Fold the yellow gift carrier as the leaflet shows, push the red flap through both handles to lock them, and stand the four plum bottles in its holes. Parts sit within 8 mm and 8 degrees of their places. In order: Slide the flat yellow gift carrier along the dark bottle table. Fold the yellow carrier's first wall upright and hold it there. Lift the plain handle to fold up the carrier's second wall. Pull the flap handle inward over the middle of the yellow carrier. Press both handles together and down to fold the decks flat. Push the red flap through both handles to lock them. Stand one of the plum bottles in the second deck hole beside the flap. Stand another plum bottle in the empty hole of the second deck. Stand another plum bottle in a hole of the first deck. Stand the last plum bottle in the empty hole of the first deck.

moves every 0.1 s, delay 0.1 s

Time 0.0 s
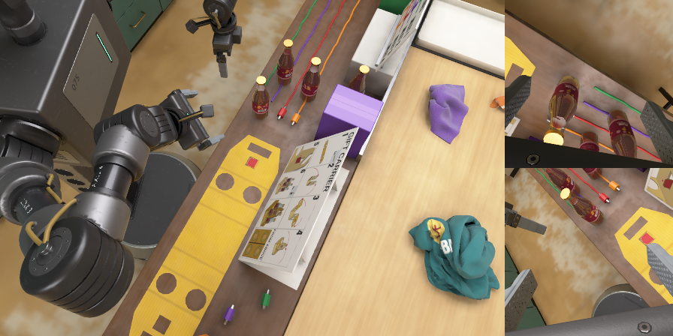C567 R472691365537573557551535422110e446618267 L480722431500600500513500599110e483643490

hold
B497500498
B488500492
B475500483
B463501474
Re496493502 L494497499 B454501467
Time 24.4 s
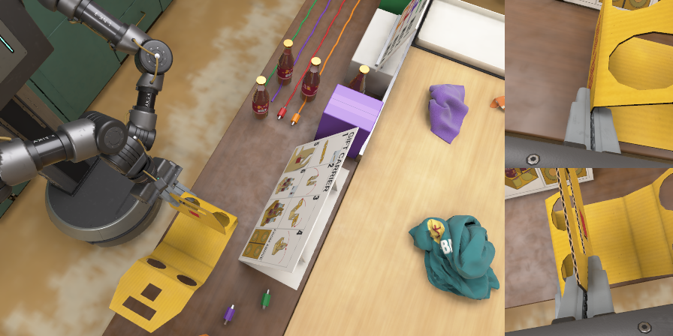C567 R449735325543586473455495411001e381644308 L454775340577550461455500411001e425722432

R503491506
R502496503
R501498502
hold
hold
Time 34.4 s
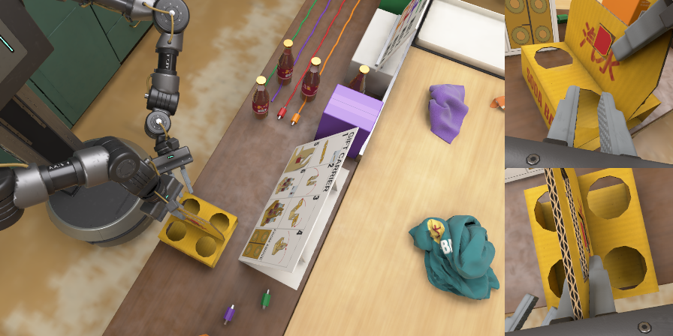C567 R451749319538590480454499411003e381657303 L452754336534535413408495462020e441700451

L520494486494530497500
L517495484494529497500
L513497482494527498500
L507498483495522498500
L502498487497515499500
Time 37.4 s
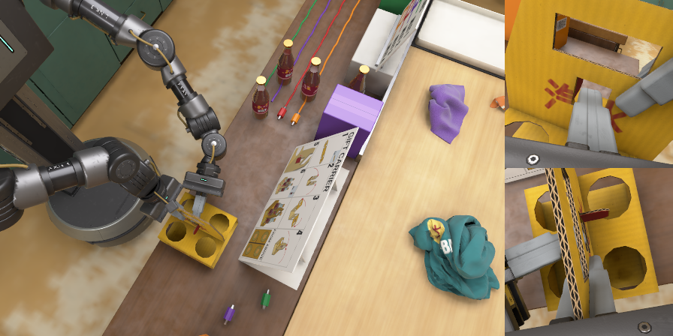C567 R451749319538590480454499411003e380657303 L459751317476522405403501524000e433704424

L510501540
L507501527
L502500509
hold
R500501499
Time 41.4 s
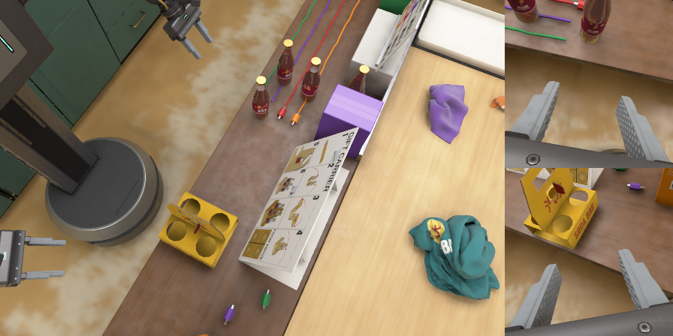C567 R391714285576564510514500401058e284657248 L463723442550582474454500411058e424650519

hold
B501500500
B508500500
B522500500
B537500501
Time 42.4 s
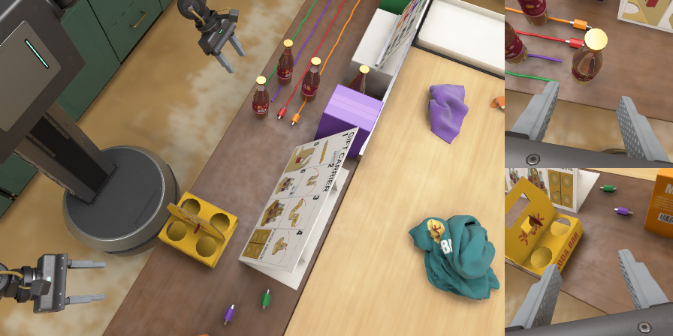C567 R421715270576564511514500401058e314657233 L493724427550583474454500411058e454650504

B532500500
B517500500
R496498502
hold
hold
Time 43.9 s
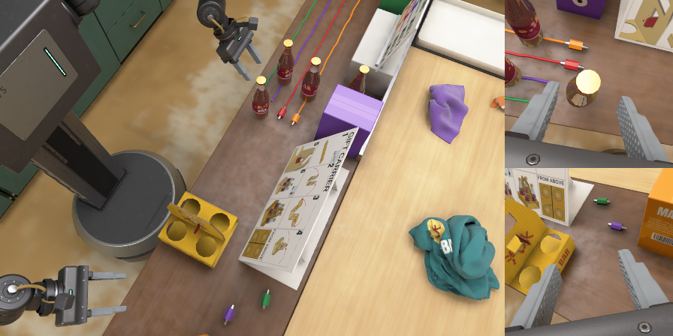C567 R428714267576564510514500401058e322657229 L501725423550583474454500411058e462650500

L509523495
L510521495
L509517495500500500500
L508514496
L506511497
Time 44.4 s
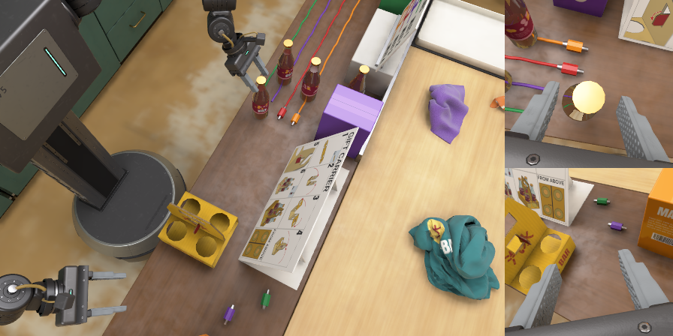C567 R428714267576564510514500401058e322657229 L506737420550583475454500411058e466656495

L503506498
hold
L500500500
hold
L500500500500500500460
L500500500500500500460
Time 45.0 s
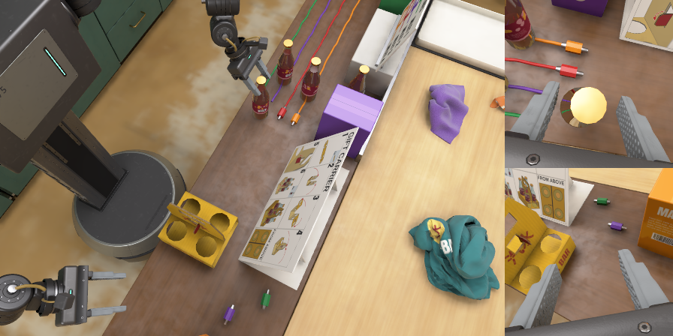C567 R428714267576564510514500401058e322657229 L507738419550583474454500411058e467657495

L500500500500500500460
L500500500500500500460
L500500500500500500469
hold
L499498500
L499490500
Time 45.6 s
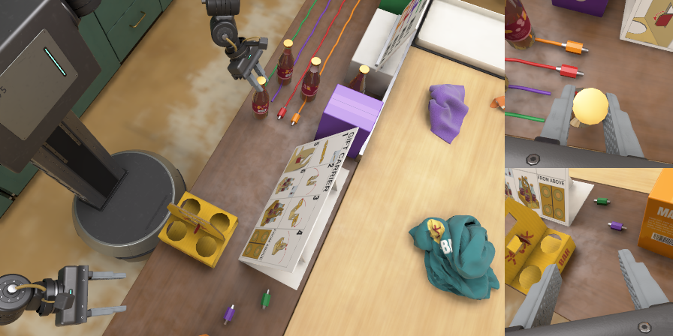C567 R428714267576564510514500401058e322657229 L507739419550583474454500411027e467657494

L500479499
L501468493500502500500e499481497
L501462486500505500500e501477492
L500459472500508499500e505475485
L499458459500512499500e509474477
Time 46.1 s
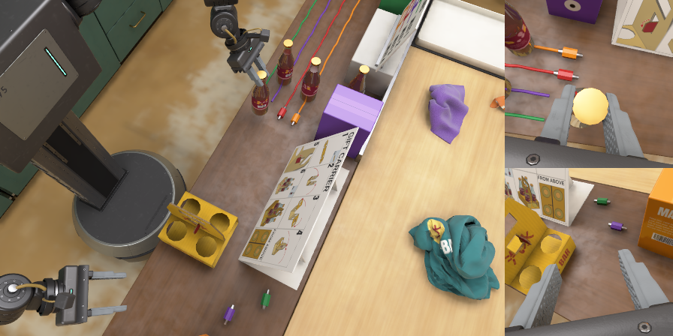C567 R428714267576564510514500401058e322657229 L507727417548584473451500413027e467650493

L495460449499514499500e511472468
L491465443499515499500
L488471441500515499500
L487474440500515499500
L485478439499515499500e509481455
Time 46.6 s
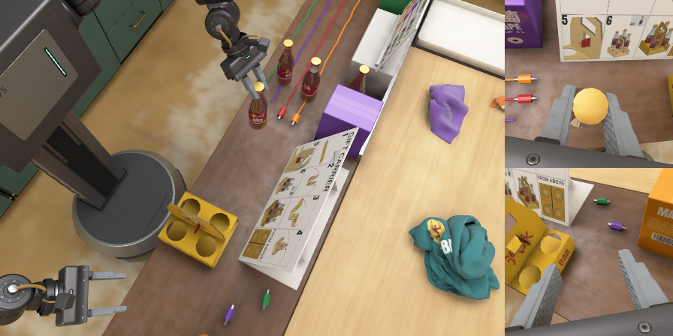C567 R428714267576564510514500401058e322657229 L503707387539583461429500430027e474634471

L485481439499515500500e507483454
L486484439500515500500e507488452
L487486437500515500500e506492450
L488488436499515499500e503494449
L489490436499515499500e501497449
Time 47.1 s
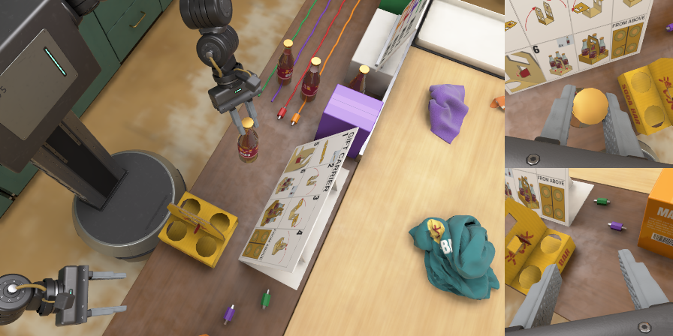C567 R428714267576564510514500401058e322657229 L496700357528584453414500449027e477629450

L490492437500516500500e499500448
L491494437499516500500e496502447
L492496438499515499500e493504446
L492499437499515499500e490506443
L490503437499516500500
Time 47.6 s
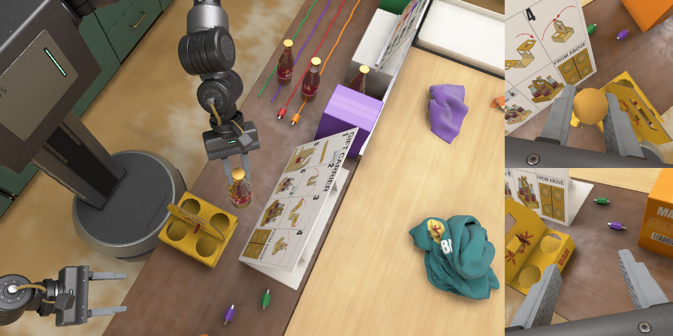C567 R428714267576564510514500401058e322657229 L491697319511583446402500480027e474630414

L487508441500516499500
L479517448500516499500
L471526459499516499500
L466533481499515500500
L467532503500513500500
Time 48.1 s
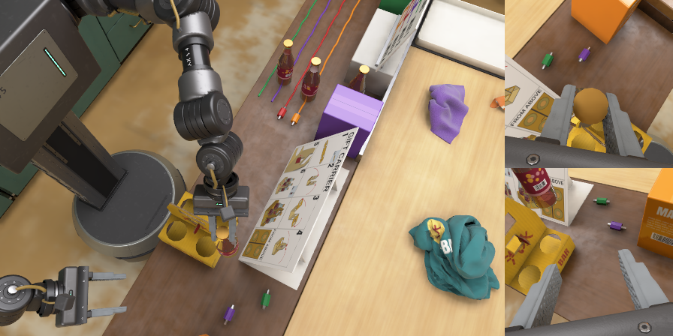C567 R428714266576564510514500401058e322657229 L481704292496583445400500507027e467638392

L472527516500511500500
L478519518500509500500
L483514516501507501500
L486511513501506501500
L491506508500503500500
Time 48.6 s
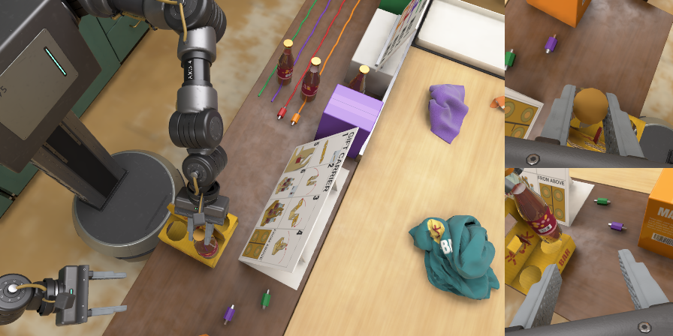C567 R428714267576564511514500401058e322657229 L466719297485583447404500527027e471644396

hold
hold
hold
L500499501
L500502500
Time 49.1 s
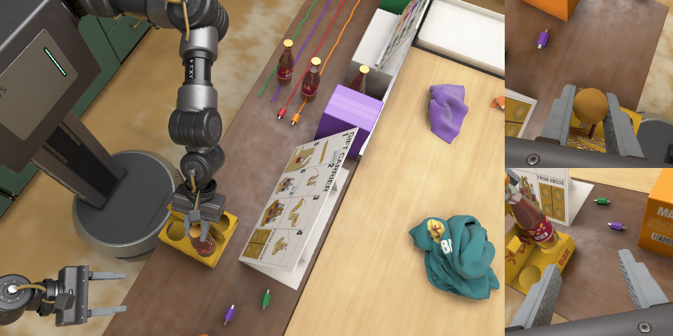C567 R428714267576564511514500401058e322657229 L465720298484583447404500529027e472644396

L500504501
L500504501
L500504501
L500504501
L500504501
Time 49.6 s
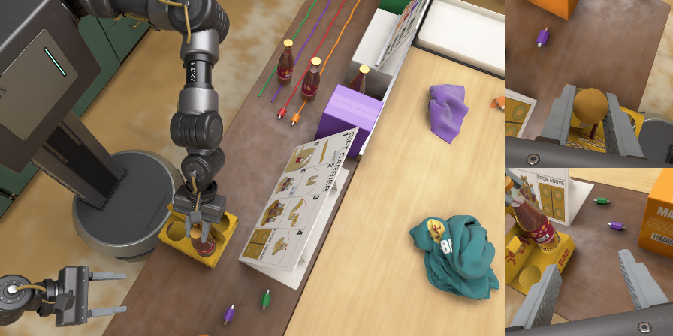C567 R428714267576564511514500401058e322657229 L465722298484583447404500529027e472646396

hold
hold
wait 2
L499499500
L499498500
L499498501
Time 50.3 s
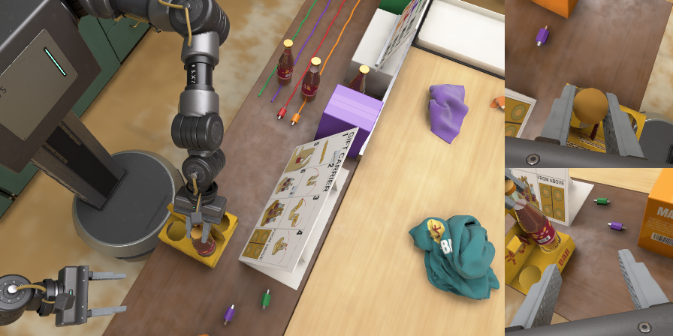C567 R428714267576564511514500401058e322657229 L465724298484583447404500529027e472647396

hold
hold
L500505501
L500513501
L500518501
L500520500
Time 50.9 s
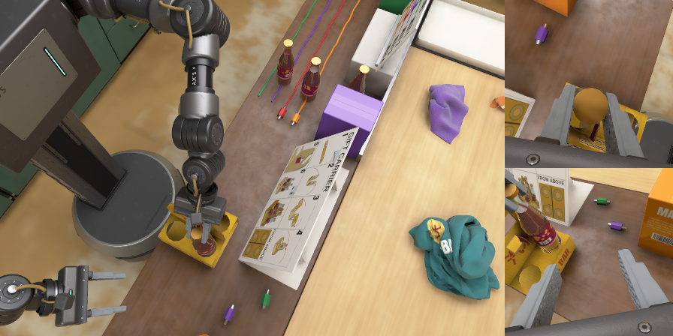C567 R428714267576564511514500401058e322657229 L465728298484583447404500529027e472651395

L499520501
L499518501
L500512501
L500507501
L499503501
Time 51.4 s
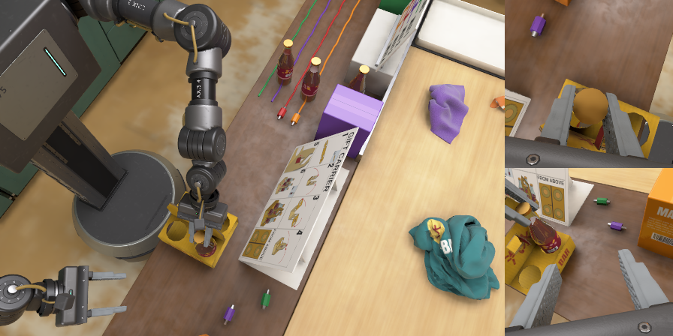C567 R428714267576564511514500401058e322657229 L465737298484583447404500529027e473657394

hold
hold
hold
L500500500500501500530
hold
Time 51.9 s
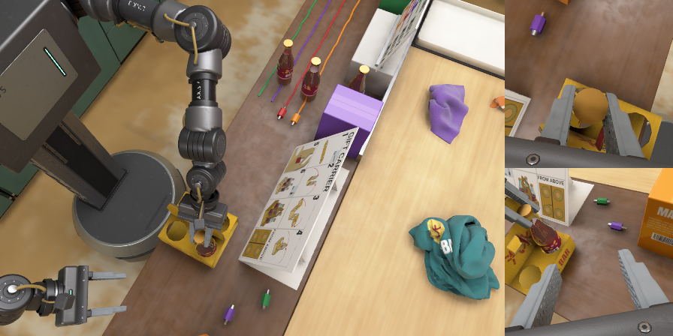C567 R428714267576564511514500401058e322657229 L465738299484583447404500529027e473657394

hold
hold
hold
hold
L500499501
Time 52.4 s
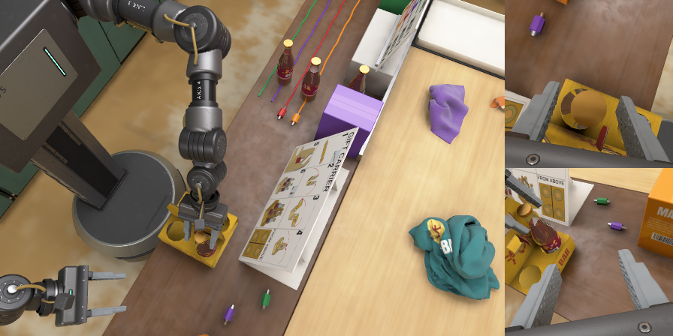C567 R428714267576564511514500401058e322657229 L465738298484583447404500529057e473657394

L501492506
L503483511
L505476516500499500500
L506471519500498500500e505475520
L511466524500494501500
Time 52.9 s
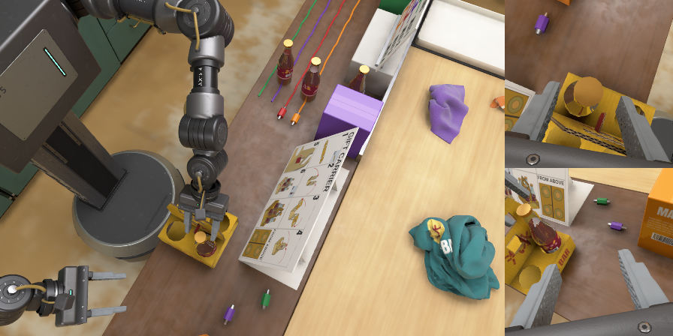C567 R428714267576564511514500401058e322657229 L466730304485583446404500528057e474652399

L516464529500489501500
L522468539500486500500
L528474548500484500500
L531482554500483500500
L533489557501483500500e504488554
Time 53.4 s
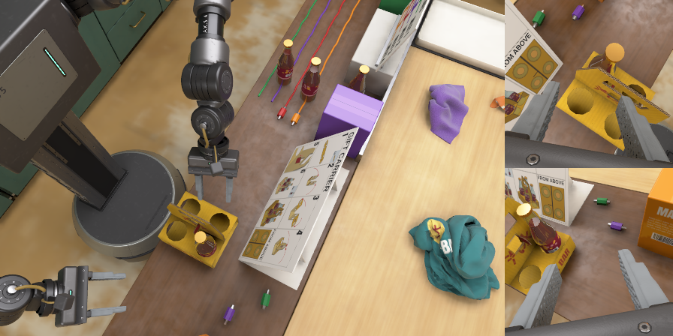C567 R428714267576564511514500401058e321657229 L478714323497583444400500505057e479639420

L533494558501484500500e502493554
L531497557500484500500e500498554
L531499558500483500500e497500552
L531501559501484500500e495502550
L531502560501484500500e493505550
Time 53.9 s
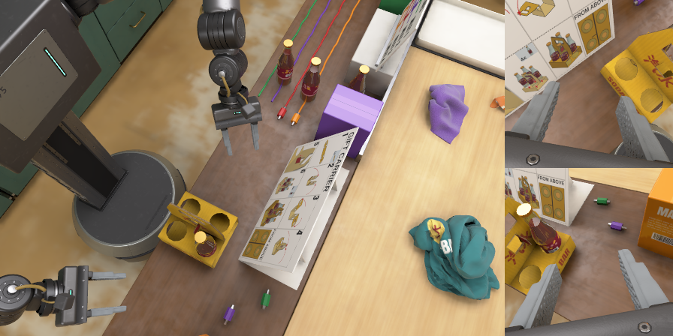C567 R428714267576564511514500401058e321657229 L495712355515583446403500474057e480637449

L529503559500484500500e490505548
L528504559500484500500e488506546
L527503561500483500500e486509545
L526503562501484500500e484509543
L525503561500484500500e482509540
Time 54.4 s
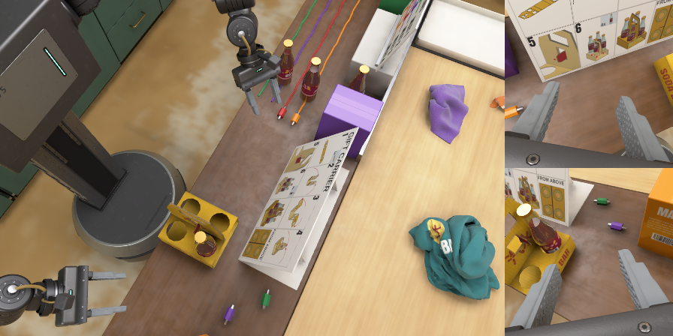C567 R428714267576564511514500401058e321657229 L512713390531583454417500444057e472641480

L525504561500484500500
L526506561500484500500
L528509559501484500500
L530512557501485500500
L530514551500486500500e490510516
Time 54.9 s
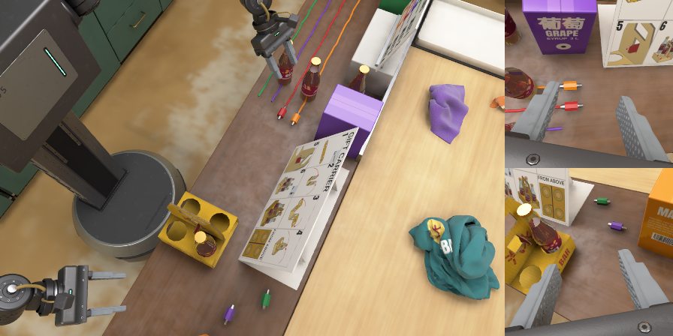C567 R428714267576564511514500401058e321657229 L527717423543583464437500423057e463649497

L530515543500487500500e495510509
L527513533501489499500e499512504
L523512524501491499500
L519510518500493499500
L515509513500495500500
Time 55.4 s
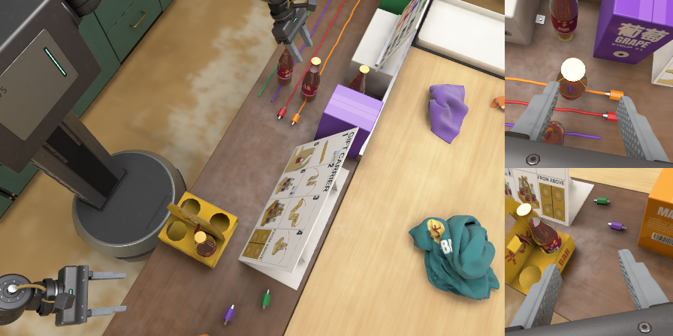C567 R428714267576564510514500401058e321657229 L539724439549583473451500413057e462653500

L508506508500497500500
hold
hold
hold
hold
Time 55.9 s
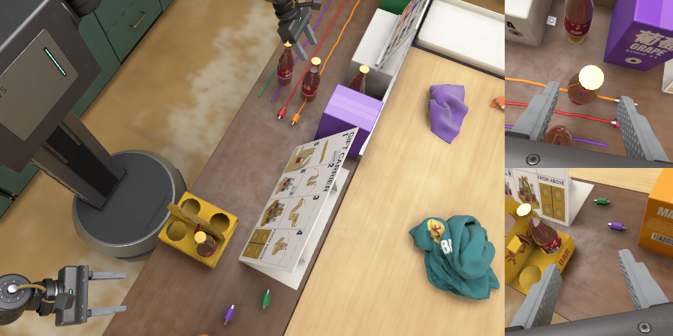C567 R428714267576564510514500401058e322657229 L542726442550583474455500411057e463654499

hold
L501500499
hold
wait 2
L504509497
L509517494
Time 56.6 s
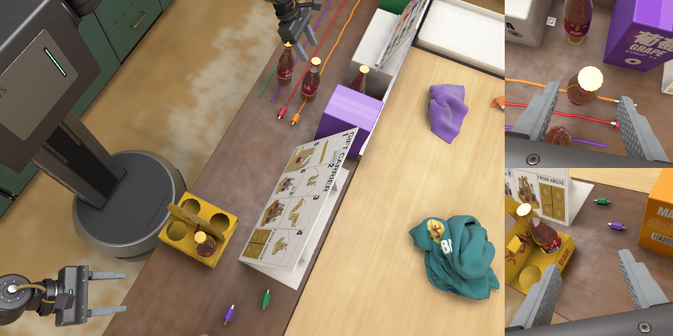C567 R428714267576564511514500401058e322657229 L543726441550583474455500411057e464655498

L512522492
L512522493
L511519494
L508515495
L504508497
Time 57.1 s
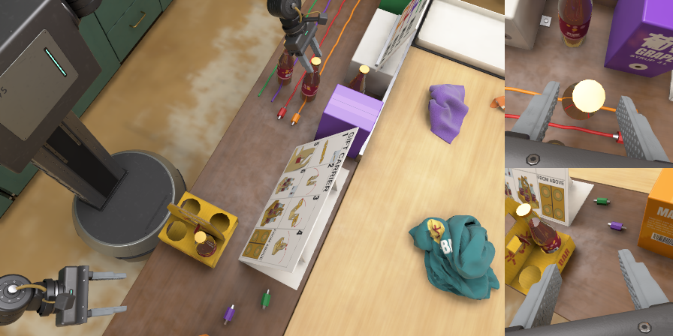C567 R428714267576564510514500401058e322657229 L549736438550583475455500411057e468658493

hold
hold
L500499500500500500460
L500500500500500500460
L500500500500500500460
L500500500500500500460
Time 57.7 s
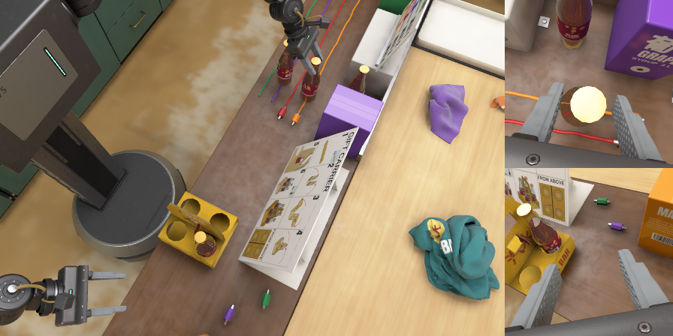C567 R428714267576564510514500401058e322657229 L550738437550583474455500411042e469659491

L500500500500500500472
hold
L500498499
L500489499
L499478499
L493469495500503499500
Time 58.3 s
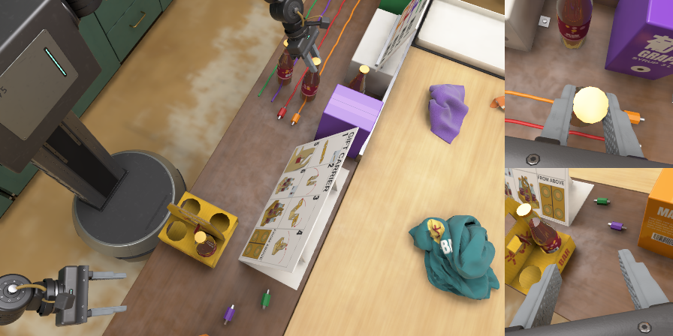C567 R428714267576564510514500401058e322657229 L550736437549583475455500411027e469657491

L485463488500507499500
L474461477500512500500e492481507
L465462468500517500500e492482507
L458469461499519499500e493487506
L455474457499520499500e496489502
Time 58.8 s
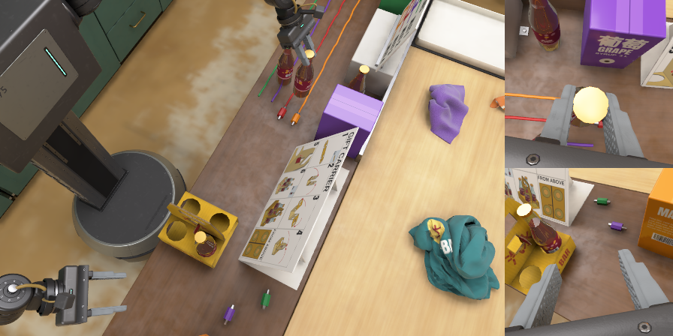C567 R428714267576564510514500401058e322657229 L540720428544583467440500420027e466650494

L453480456500519500500e500491497
L453485454500519500500e504491491
L452490452499518500500e506491488
L451494452499518500500e508490484
L451497453500518500500e511491478
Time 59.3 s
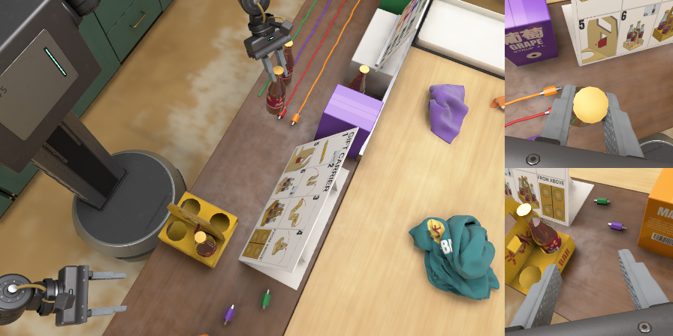C567 R428714267576564510514500401058e322657229 L515711405531583454417500445027e467645492

L450499453500518500500e513492473
L450501454500517500500e513490471
L450502454499516500500e514492467
L449502454499516500500e514492462
L449502456500515501500e514492457
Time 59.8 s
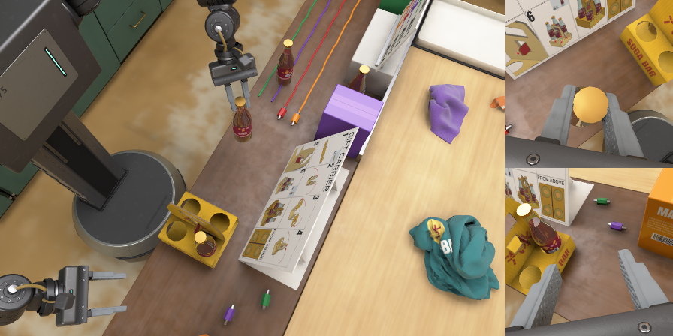C567 R428714267576564510514500401058e322657229 L489711380516583446404501473027e473640477

L448501457500515500500e512491453
L447500457500515500500e510491450
L448499459500514500500e507491448
L448497460500513500500e504491446
L447496460500513500500e500490443
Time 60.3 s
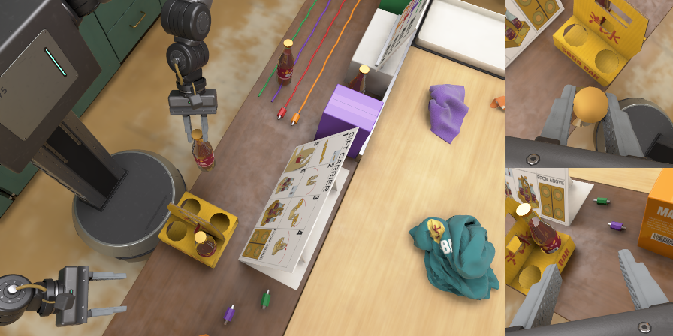C567 R428714267576564510514500401058e322657229 L458712355499583444400501503027e479635445

L448495460500513500500e496490442
L449495458499513500500e492491441
L452496456499512500500e488494440
L460498452500512500500e486499442
L472502449500511500500e485505447
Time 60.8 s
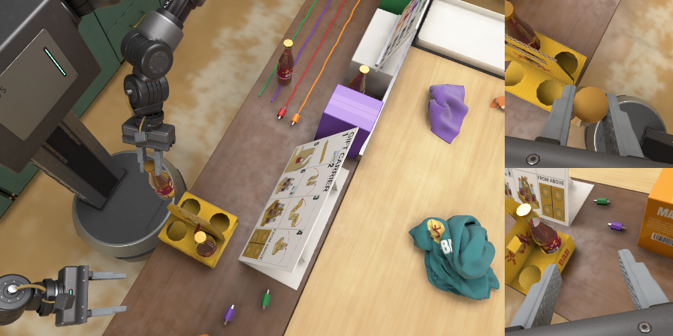C567 R428714267576564510514500401058e322657229 L431711332486583446403501526027e474632413

L498509455499510500500e493515466
L521514464499509500500e500521482
L532514478499507500500e504519495
L531512489499505500500e504513500
L527509494500504500500
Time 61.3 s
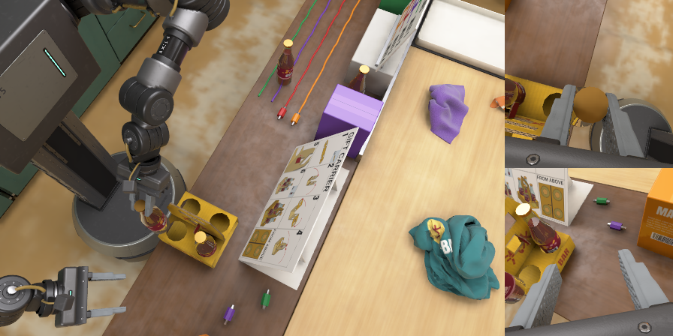C567 R428715266576564510514500401058e322657229 L435717312477583449409500542027e473640403

L521506496500503500500
L511503498
hold
hold
hold
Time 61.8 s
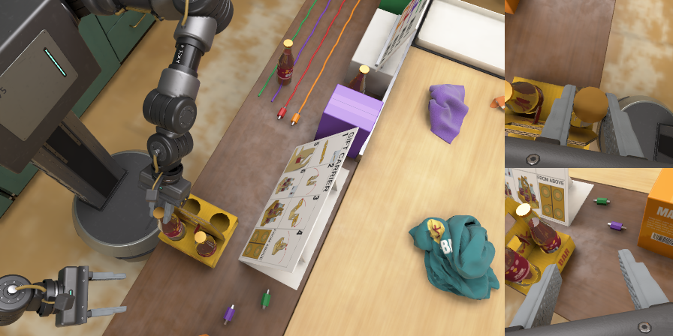C567 R428714266576564511514500401058e322657229 L442720310475583450411500545027e474642403

hold
hold
L500500501
L499502501
L499504501
